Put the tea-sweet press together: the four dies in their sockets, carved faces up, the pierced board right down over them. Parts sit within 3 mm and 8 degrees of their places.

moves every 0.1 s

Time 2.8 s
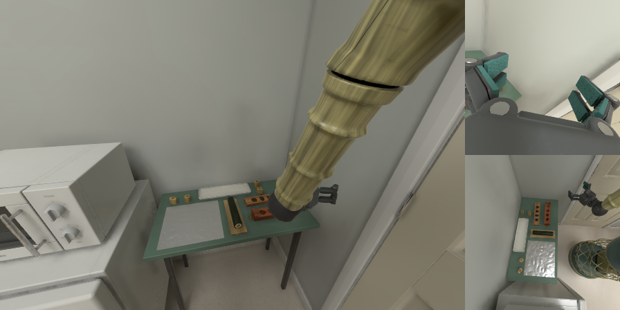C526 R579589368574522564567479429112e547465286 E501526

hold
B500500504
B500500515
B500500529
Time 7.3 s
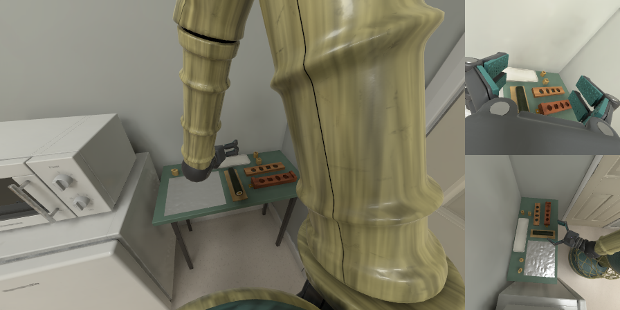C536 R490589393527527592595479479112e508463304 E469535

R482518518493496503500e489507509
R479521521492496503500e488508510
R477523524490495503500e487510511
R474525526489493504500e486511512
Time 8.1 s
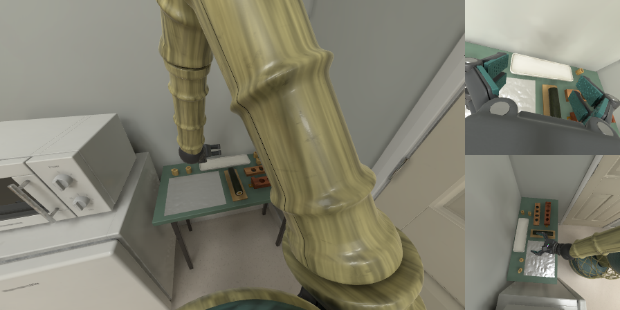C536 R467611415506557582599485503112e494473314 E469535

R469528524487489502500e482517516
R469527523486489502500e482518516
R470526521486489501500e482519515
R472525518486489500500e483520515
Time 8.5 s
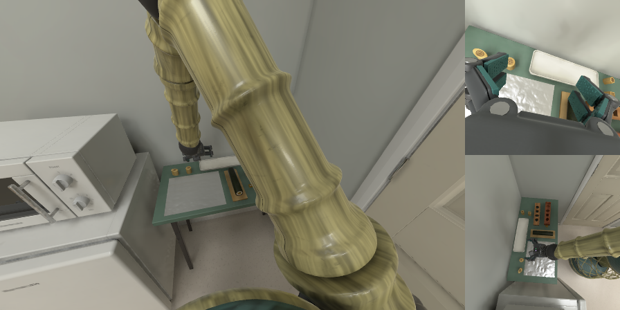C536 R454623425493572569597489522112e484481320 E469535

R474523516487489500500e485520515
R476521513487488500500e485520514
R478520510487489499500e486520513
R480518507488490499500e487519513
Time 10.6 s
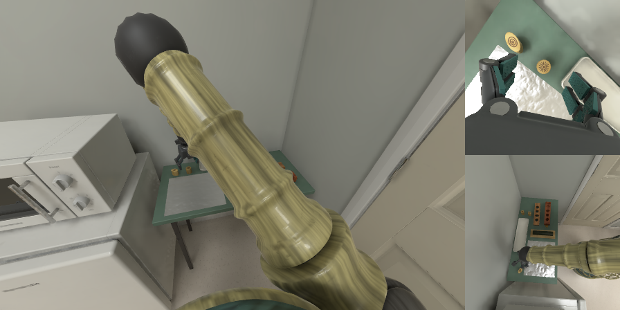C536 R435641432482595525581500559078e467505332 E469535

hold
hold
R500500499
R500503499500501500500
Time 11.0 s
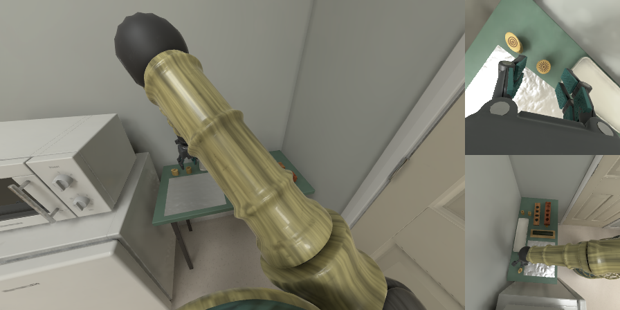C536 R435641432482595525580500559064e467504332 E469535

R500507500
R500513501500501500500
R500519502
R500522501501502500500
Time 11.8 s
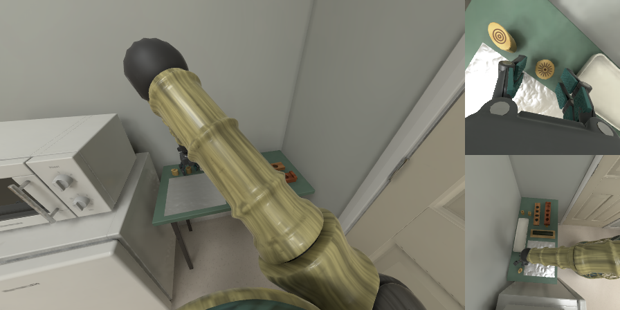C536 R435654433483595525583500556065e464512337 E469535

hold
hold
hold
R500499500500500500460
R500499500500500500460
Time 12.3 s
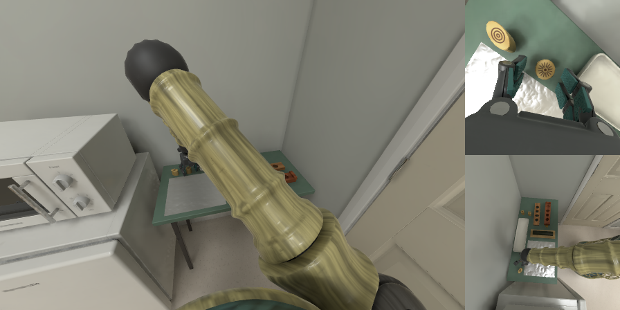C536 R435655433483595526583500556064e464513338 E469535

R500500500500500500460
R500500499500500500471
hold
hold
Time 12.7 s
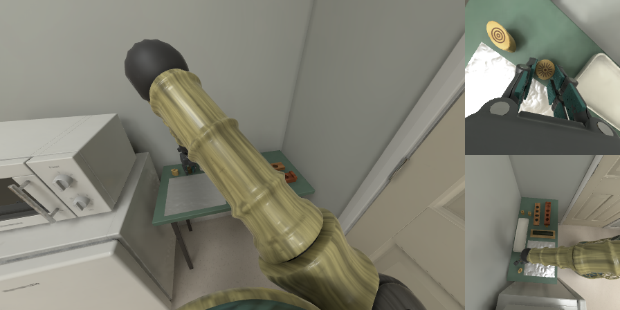C536 R435655433483595526583500556031e464512338 E469535

R500498500
R500493500
R501486500
R502477499
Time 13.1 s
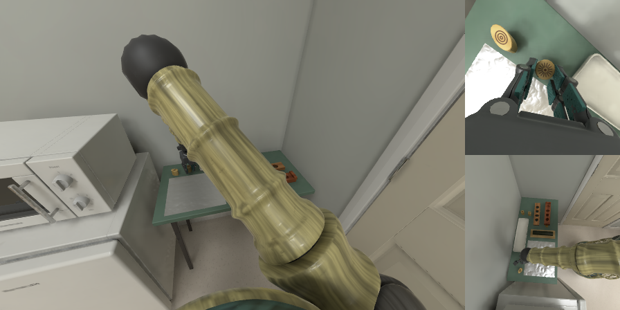C536 R435651432483595526583500556031e465511336 E469535

R505470499
R510466498500501500500e508478486
R517466496500502500500e512475486
R526469493500503500500e514475486
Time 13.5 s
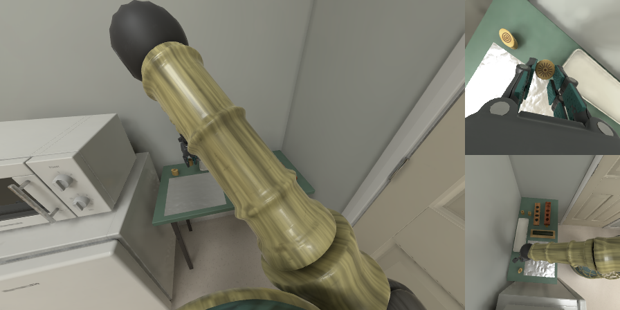C536 R441636431483595526584500554031e468501330 E469535

R534473492500503500500e517475488
R541479491500504500500e521475491
R546483490499505500500e524476494
R549487488499505499500e526477495
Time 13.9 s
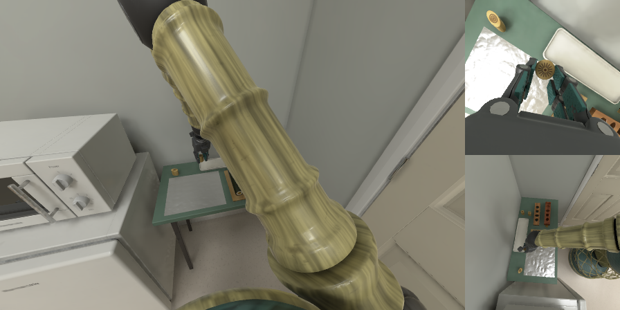C536 R460627427484595527587500549031e477490326 E469535

R549489488500505499500e526478496
R550491488500505500500
R551493488499505500500
R551496488499505499500
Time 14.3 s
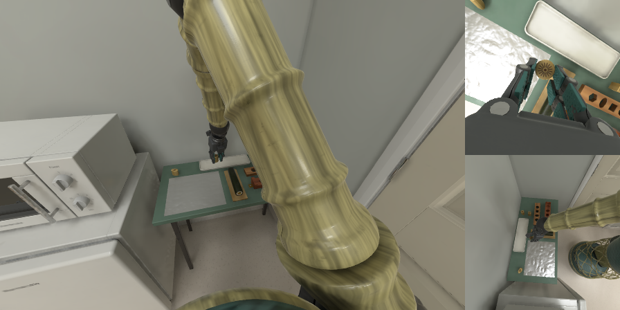C536 R482624422486595528591501542031e491481325 E469535

R551498488500505499500
R551500487500505499500
R552503488500505500500
R550506488500505500500e541490508
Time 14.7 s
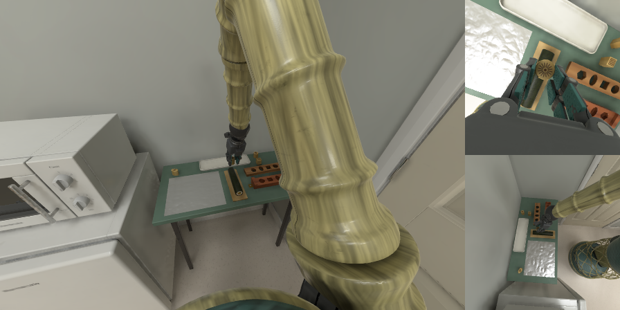C536 R504625416488595529594500535031e506474327 E469535

R550508488500505499500e541493509
R550509488500505499500e540495509
R550511488500505500500
R549513488499505500500
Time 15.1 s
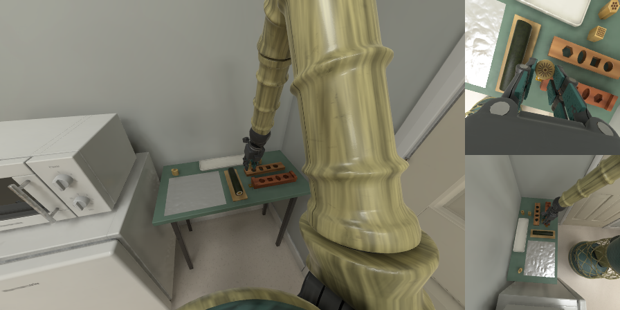C536 R527629411491595530596501528031e527472331 E469535

R546514489499505500500
R539517490500504499500
R530520493500503499500
R518520496500502500500
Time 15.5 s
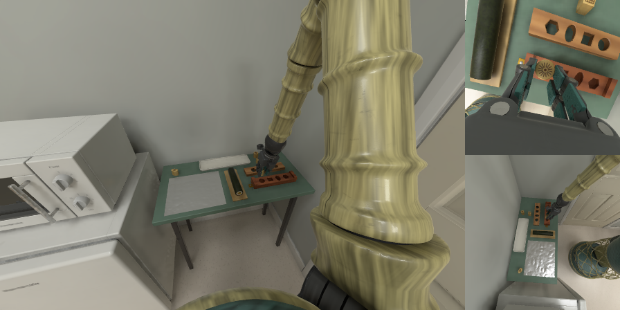C536 R542638408492595530597501523031e545474337 E469535

R508516498
R502508499
R500503499
hold
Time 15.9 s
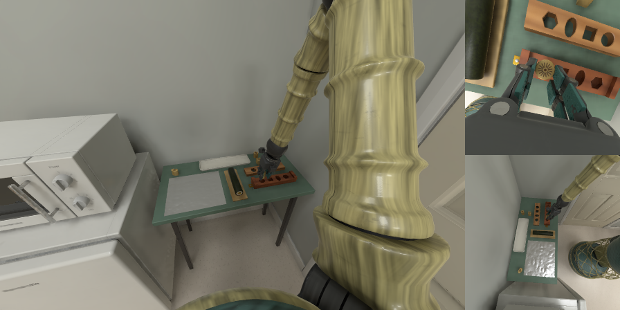C536 R544641407493595530598501522031e552477341 E469535

hold
hold
R500505500500500499500
R501510500
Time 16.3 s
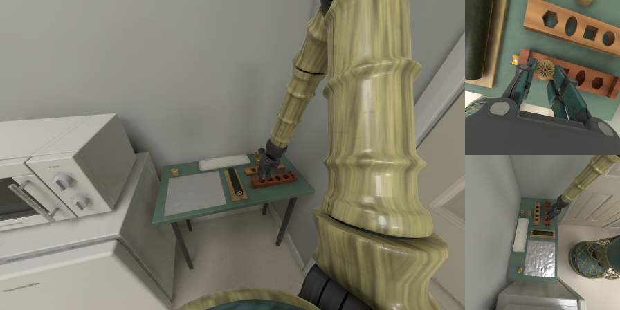C536 R544643407493595530597500522031e552477342 E469535

R501512500
R501510500
R500507499
R500506499
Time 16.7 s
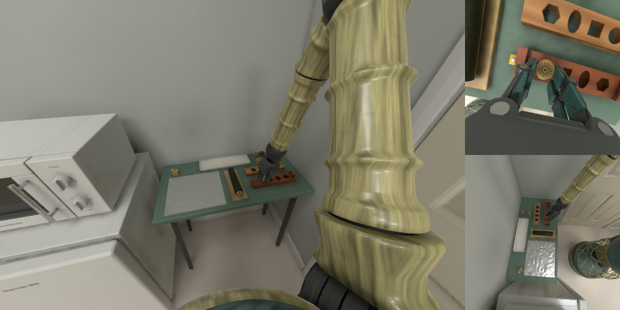C536 R544647407493595530598500522031e556480345 E469535

R500507500
R499508500
R499509500
R500509500
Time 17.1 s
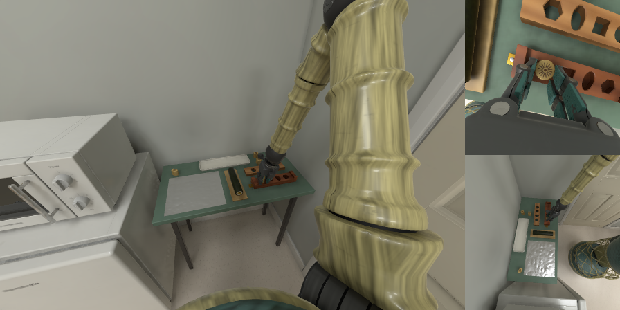C536 R544651407494595530598500522031e558483348 E469535

R500506500
hold
hold
R500500500500500500511
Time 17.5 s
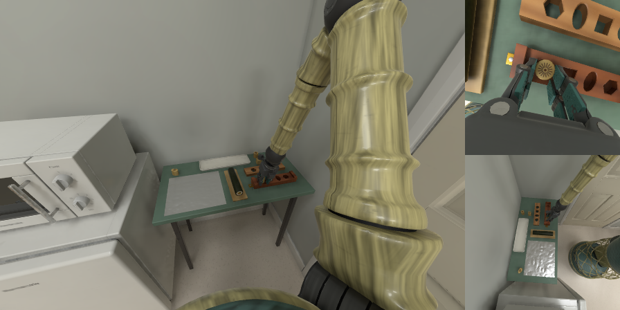C536 R544652407493595530597500522031e560484349 E469535

hold
hold
hold
hold
R499495499
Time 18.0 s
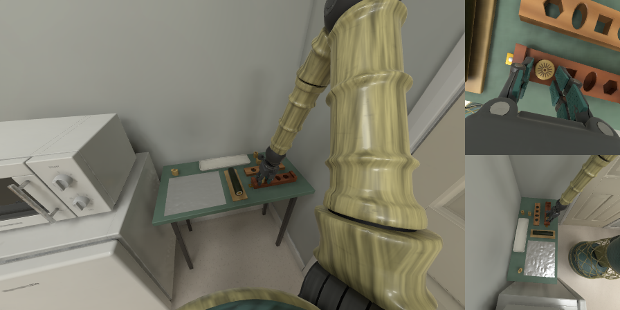C536 R544652407493595530598500522042e560484349 E469535

R499489500
R500479503
R500473507500501500500
R499472517
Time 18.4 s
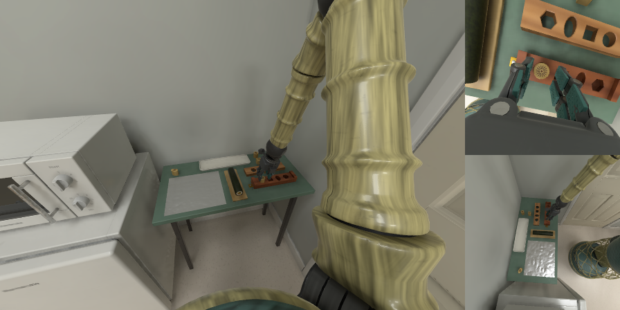C536 R544642410493595530598500522042e552479344 E469535

R499475529501502500520e462493492
R499481541501503500500e463502501
R499487548501503500500e464511510
R498492553501502500500e468517516
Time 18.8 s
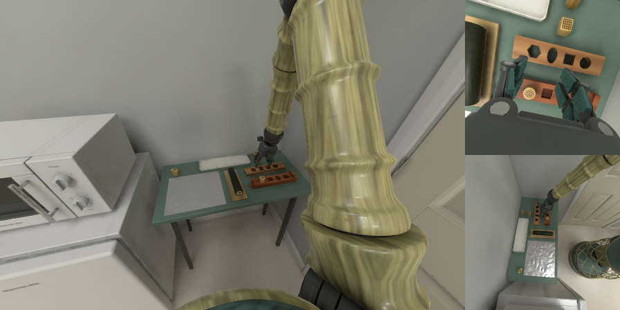C536 R544634428494595531598500518062e535479343 E469535

R499495553501502500500e473521520
R499499553502503500500e478524523
R499503554502503500500e482527525
R499506553502503500500e485531526
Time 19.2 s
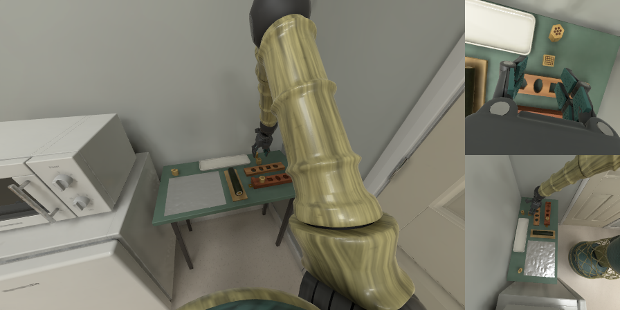C536 R543635452495594532599500514062e524490353 E469535

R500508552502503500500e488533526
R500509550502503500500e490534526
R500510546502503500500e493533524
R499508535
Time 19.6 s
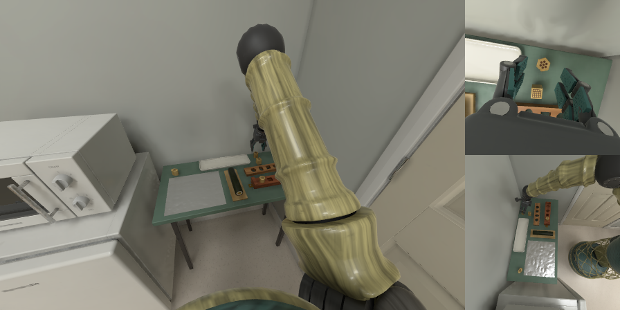C536 R543639472497594534599500510062e518505364 E469535

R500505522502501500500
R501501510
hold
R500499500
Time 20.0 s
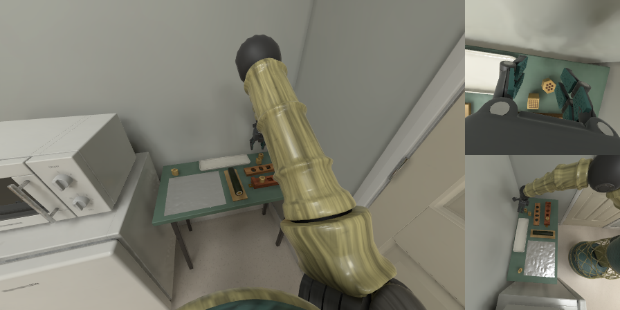C536 R543640477497594535600500510062e517510367 E469535

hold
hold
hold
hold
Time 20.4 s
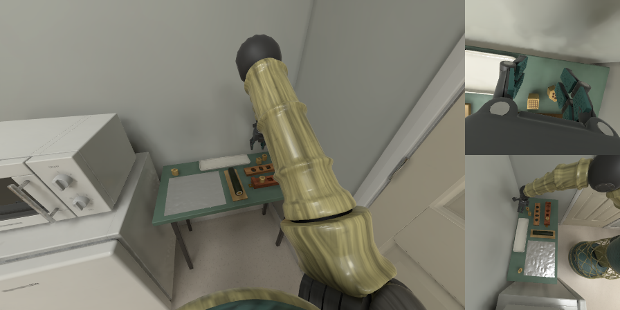C536 R543640477497594535600500509062e517509367 E469535

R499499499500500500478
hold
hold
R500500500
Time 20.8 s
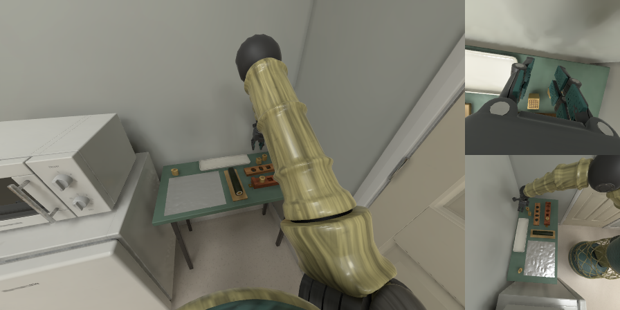C536 R543639477497594535600500509040e517509367 E469535

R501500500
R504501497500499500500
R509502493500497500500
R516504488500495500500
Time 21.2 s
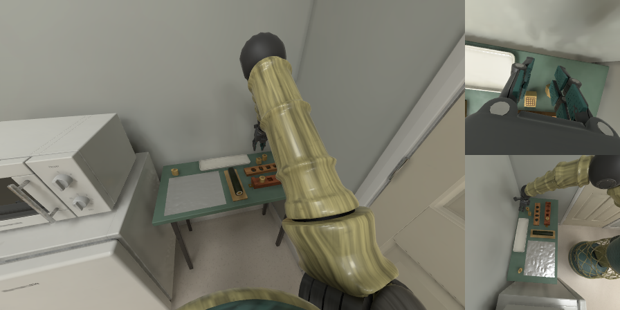C536 R546640475496594535599500513040e520508367 E469535

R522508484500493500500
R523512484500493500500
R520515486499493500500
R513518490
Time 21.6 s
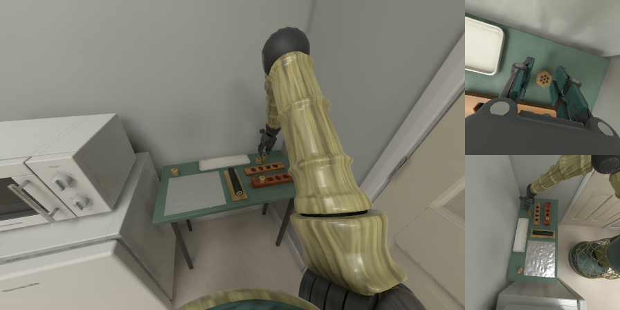C536 R555646469492594534597500522040e534506368 E469535

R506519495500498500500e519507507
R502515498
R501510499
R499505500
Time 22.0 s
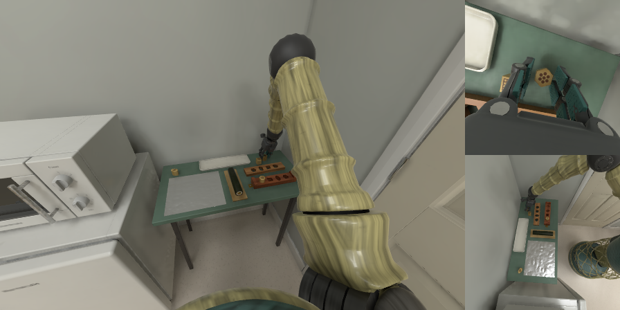C536 R556653468492594534597500523040e539509370 E469535

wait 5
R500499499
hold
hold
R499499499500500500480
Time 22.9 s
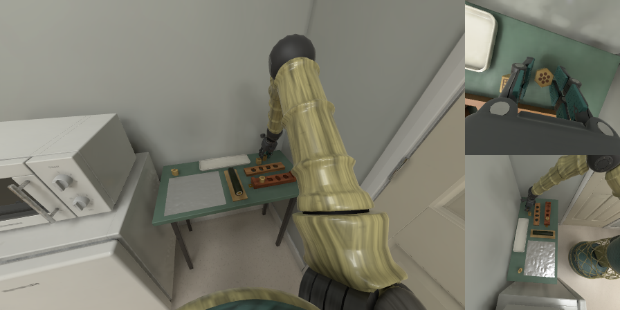C536 R556653468492594534597500523040e539509371 E469535

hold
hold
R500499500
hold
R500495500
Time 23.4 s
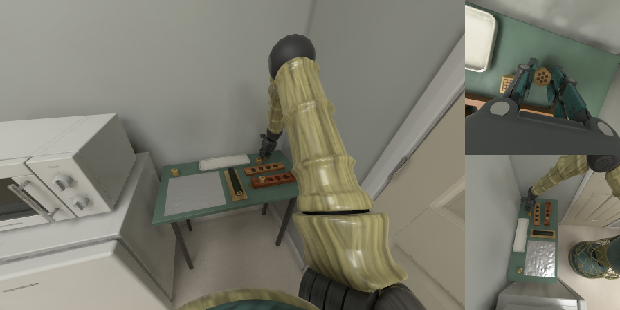C536 R556653468492594534597500523029e539509371 E469535

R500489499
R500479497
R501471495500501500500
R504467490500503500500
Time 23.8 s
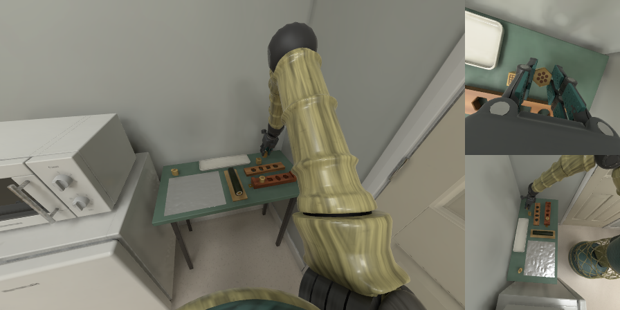C536 R557643466492594534598500522029e537504367 E469535

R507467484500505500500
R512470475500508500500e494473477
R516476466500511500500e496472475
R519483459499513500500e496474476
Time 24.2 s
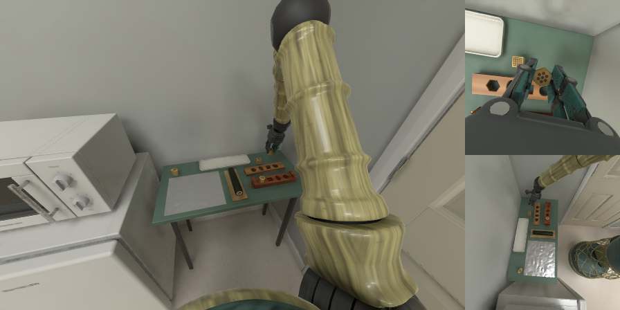C536 R562631454497593535600500509029e535492357 E469535

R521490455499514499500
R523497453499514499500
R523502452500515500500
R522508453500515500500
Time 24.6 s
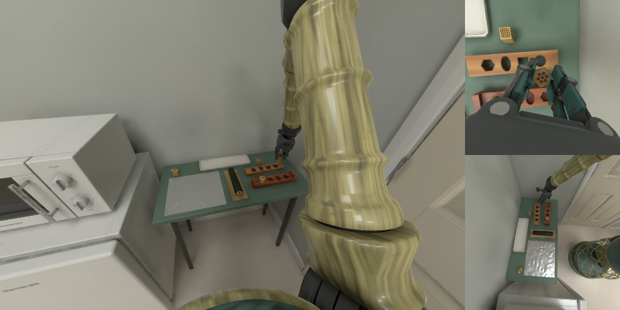C536 R572631434504593536599501487029e537483348 E469535

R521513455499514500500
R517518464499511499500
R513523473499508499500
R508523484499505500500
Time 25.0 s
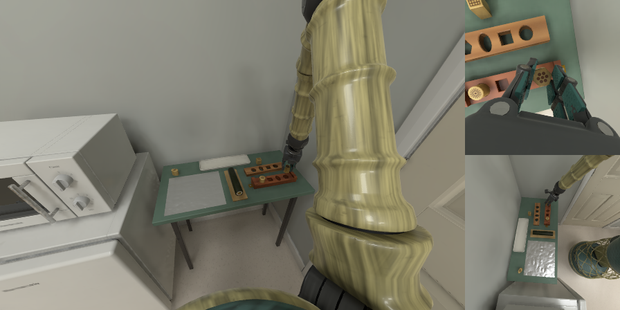C536 R579639420510594534596500472029e546481346 E469535

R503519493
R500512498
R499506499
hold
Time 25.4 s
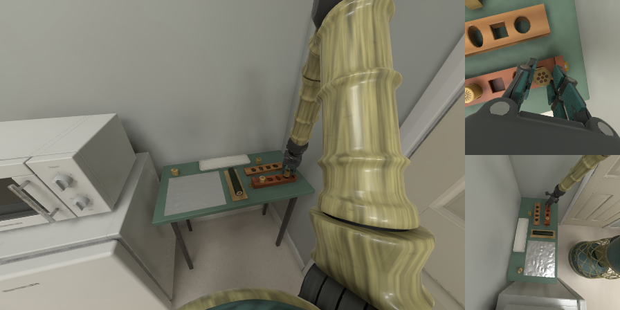C536 R580644419510594533596500471029e553483348 E469535

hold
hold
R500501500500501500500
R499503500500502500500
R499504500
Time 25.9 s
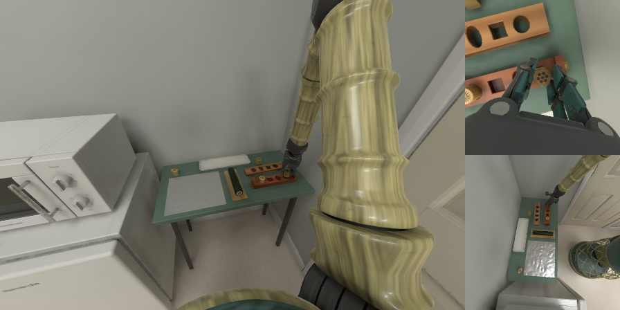C536 R580645419510594533595500470029e553484349 E469535

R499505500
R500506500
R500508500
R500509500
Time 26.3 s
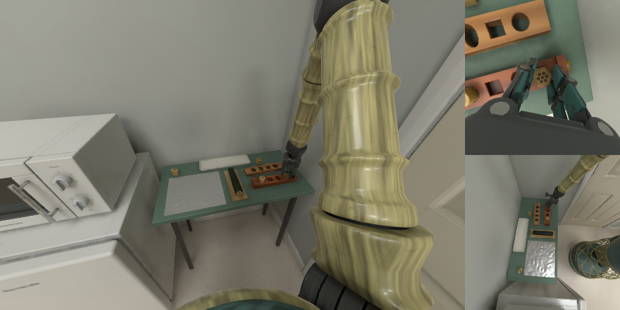C536 R580648419510594533595500470029e556485351 E469535

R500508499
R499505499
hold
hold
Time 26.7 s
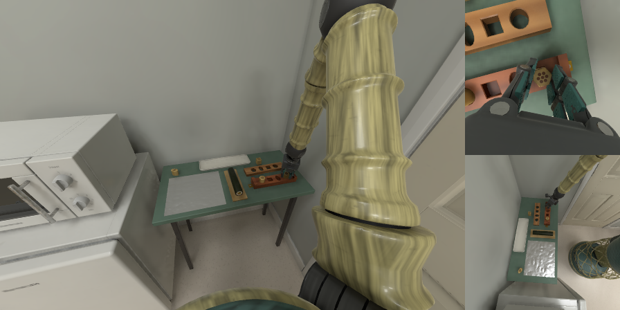C536 R580650419511594533595500470029e559487352 E469535

R499500499500500500511
hold
hold
hold
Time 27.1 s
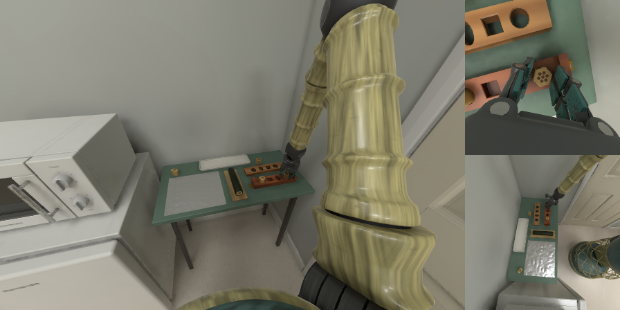C536 R579650419511594533595500470041e560487352 E469535

R500497500
R500493500
R499486501
R497478502500499499500
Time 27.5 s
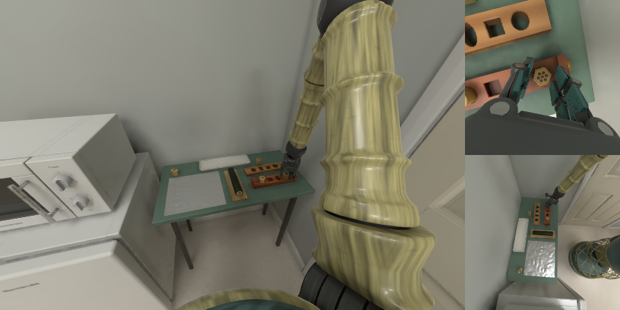C536 R579647419510594533595500470041e556485350 E469535

R493474507500496500500e469489489
R486475515500493500500e471492492
R480481523500490500519e471498497
R474487530500487500500e474504503
